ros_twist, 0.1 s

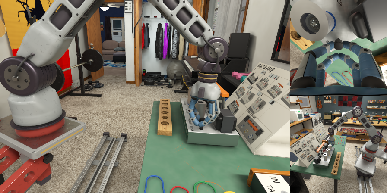R 557 -529 99, -2 1 -100, -15 -99 -1, 16, tips 18 -16 145, 18 16 146, -18 4 145, -18 -6 145. Camera -29 -609 391, 83 44 -34, 47 -88 1

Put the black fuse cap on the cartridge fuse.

twist: {linear: {x: 0.000, y: -0.002, z: -0.006}, angular: {x: 0.00, y: 0.00, z: 0.00}}
gripper: {position: 0.002}
thumb: {thumb_x: 0.000, thumb_y: 0.000, thumb_z: 0.000}
index: {index_x: 0.000, index_y: 0.000, index_z: 0.000}
middle: {middle_x: 0.000, middle_y: 0.000, middle_z: 0.000}
ring: {ring_x: 0.000, ring_y: 0.000, ring_z: 0.000}
